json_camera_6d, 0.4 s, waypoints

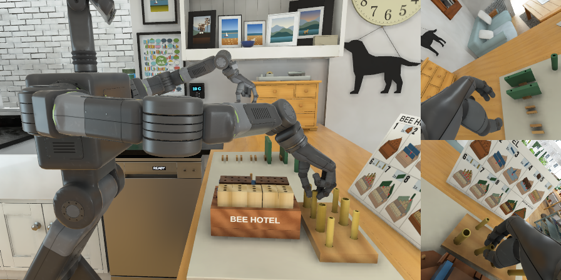R 264 133 725, 2 97 23, 100 0 -7, 5, tips 14 35 125, 21 55 125, 4 56 125, -10 40 66, -21 39 60. L 163 -164 1292, 3 97 23, -96 9 -25, 44, tips 15 -17 125, 24 -76 126, 6 -76 125, -10 -40 67, -21 -39 60. Base. Camera 404, -2 -97 -23
{"right": {"position": [0.264, 0.133, 0.725], "rotation": [0.070, -0.234, 0.970, 0.997, -0.001, -0.072], "gripper": 0.005, "thumb": [0.014, 0.035, 0.125], "index": [0.021, 0.055, 0.125], "middle": [0.004, 0.056, 0.125], "ring": [-0.010, 0.040, 0.066], "little": [-0.021, 0.039, 0.060]}, "left": {"position": [0.163, -0.164, 1.292], "rotation": [0.265, 0.212, -0.940, -0.964, 0.086, -0.253], "gripper": 0.044, "thumb": [0.015, -0.017, 0.125], "index": [0.024, -0.076, 0.126], "middle": [0.006, -0.076, 0.125], "ring": [-0.010, -0.040, 0.067], "little": [-0.021, -0.039, 0.060]}, "base": [0.000, 0.000, 0.000]}

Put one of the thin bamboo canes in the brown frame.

{"right": {"position": [0.244, 0.051, 0.716], "rotation": [0.049, -0.232, 0.971, 0.999, -0.005, -0.052], "gripper": 0.000, "thumb": [0.015, 0.043, 0.123], "index": [0.021, 0.057, 0.126], "middle": [0.004, 0.053, 0.124], "ring": [-0.009, 0.040, 0.066], "little": [-0.022, 0.039, 0.060]}, "left": {"position": [0.162, -0.164, 1.292], "rotation": [0.265, 0.212, -0.941, -0.964, 0.086, -0.253], "gripper": 0.044, "thumb": [0.015, -0.017, 0.125], "index": [0.023, -0.076, 0.126], "middle": [0.006, -0.077, 0.126], "ring": [-0.010, -0.040, 0.067], "little": [-0.022, -0.039, 0.060]}, "base": [0.000, 0.000, 0.000]}
